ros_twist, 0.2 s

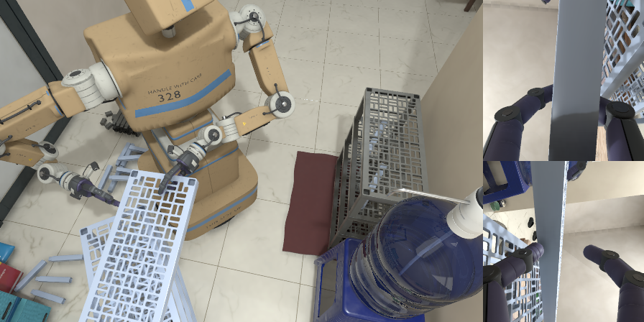R 282 -365 713, 84 54 -1, 9 -13 99, 43, tips 0 -30 146, 0 29 147. L 343 -226 724, 36 -92 -13, -13 8 -99, 0, tips 0 6 144, 0 -8 145. Camera 872 -267 1588, -47 29 -83, 54 84 -1

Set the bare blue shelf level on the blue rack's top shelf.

right_twist: {linear: {x: -0.112, y: 0.066, z: 0.019}, angular: {x: 0.01, y: -0.01, z: -0.07}}
right_gripper: {position: 0.043}
right_thumb: {thumb_x: 0.000, thumb_y: 0.000, thumb_z: 0.000}
right_index: {index_x: 0.000, index_y: 0.000, index_z: 0.000}
left_twist: {linear: {x: -0.004, y: -0.013, z: -0.002}, angular: {x: -0.03, y: 0.01, z: 0.03}}
left_gripper: {position: 0.000}
left_thumb: {thumb_x: 0.000, thumb_y: 0.000, thumb_z: 0.000}
left_index: {index_x: 0.000, index_y: 0.000, index_z: 0.000}
